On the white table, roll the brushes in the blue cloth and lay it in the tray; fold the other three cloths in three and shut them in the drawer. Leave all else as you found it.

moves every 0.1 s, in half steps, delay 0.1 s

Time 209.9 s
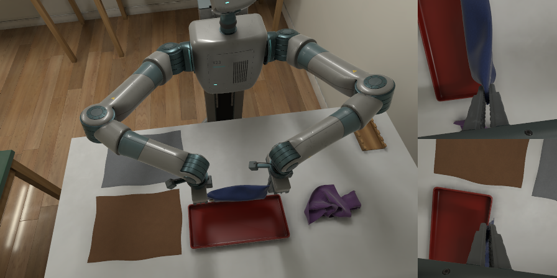C559 R484737330500600500488500599007e408663369 L548737338500600500488500599009e618657387

hold
hold
hold
hold
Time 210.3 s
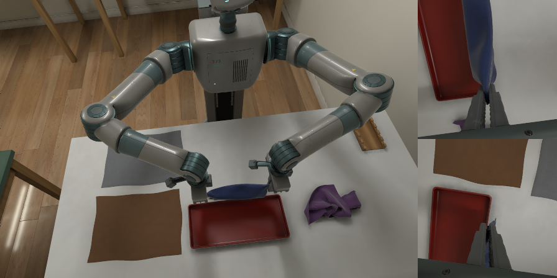C559 R484737330500600500488500599007e408663369 L548737338500600500488500599009e618657387

hold
hold
hold
hold
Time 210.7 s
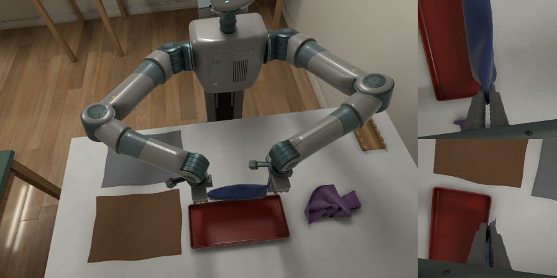C559 R484737330500600500488500599007e408663369 L548737338500600500488500599009e618657387

hold
hold
R503498488 L501498487
R502498473 L503500471
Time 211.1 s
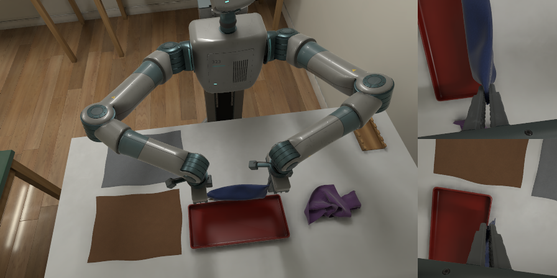C559 R484737330500600500488500599007e408663369 L548737338500600500488500599009e618657386

R503500454 L504500452
R505502439 L505502439
R505502433 L506502431
R506502431498502499500 L507504429500502500500
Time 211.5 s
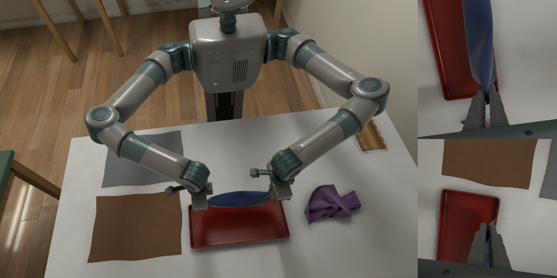C559 R484738321500600501488499599007e413664367 L549737329500600500488500599009e614660384

R505502435 L508504432e454518475
R505502439 L506504438
R505504446 L507506445
R507508451 L507510451
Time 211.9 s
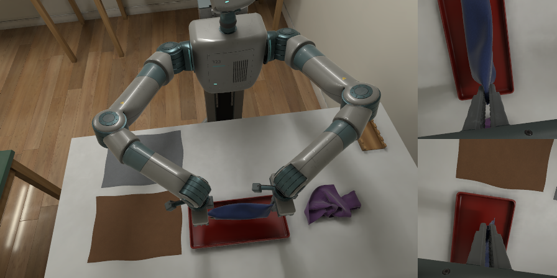C559 R485738311500600501489500599007e418666364 L550738318500600501489499599009e608662381

R507514455 L507514455
R506518457 L506518459
R505520461 L504520463
R503520465 L505520465
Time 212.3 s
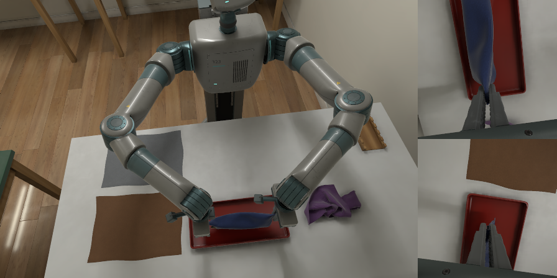C559 R486741303500600500489500599007e424669362 L551741311500600501489499599009e603666378

R505518472 L505516472
R504514478 L504514478
L503508488
R501502496
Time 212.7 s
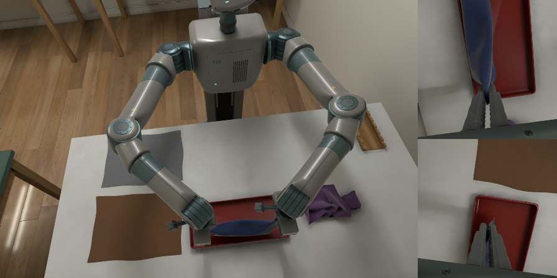C559 R487744299500600500489500599007e427671361 L551744307500600501489499599009e600669377

L500498500498500499500
R499498502
hold
L501498503
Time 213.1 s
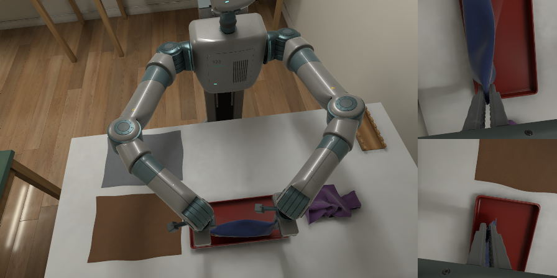C559 R487744299500600500489500599007e427671361 L551744306500600500489500599009e600669377

hold
hold
hold
R500486504 L500494504
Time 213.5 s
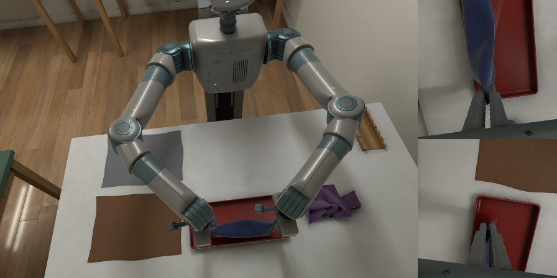C559 R487744299500600500489500599007e427671361 L551744306500600500489500599009e600669377

R501476507 L500492506
R501464507 L500488506
R501458509 L501486509
R501452509 L500484511
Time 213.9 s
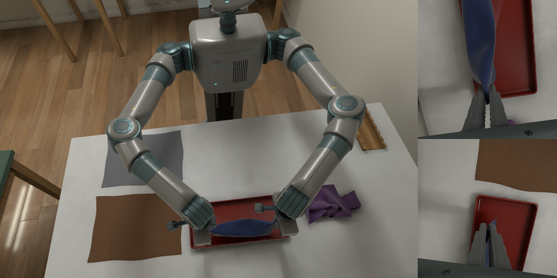C559 R487740299500600500489500599007e427669361 L551743307500600500489500599009e601668377

R502452512 L500484511
R502456512 L499484513
R503460514e507476503 L501486513e499488502
R503466519 L501486520e504492501
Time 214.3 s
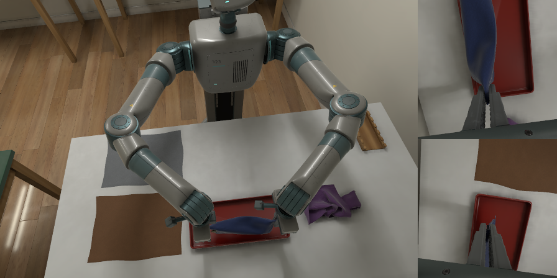C559 R487734301500600500489500599007e426665362 L551741308500600500489500599009e602667377

R506472528 L502488527e511490504
R506478539 L504488538e524492510
R507480546 L507488546e530488512
R508482555 L508490555
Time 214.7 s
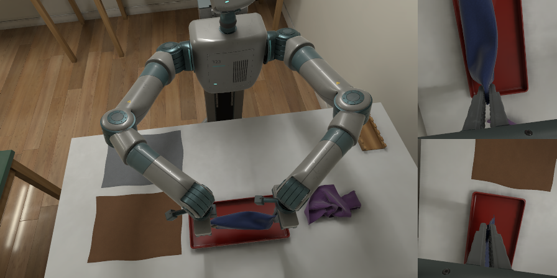C559 R488730305500600500489500599007e424662363 L552740313500600500489500599009e606664379

R509484558 L511490558
R510484560 L510490560
R510486556502500501500 L510492556
R508488551 L508494549502500501500
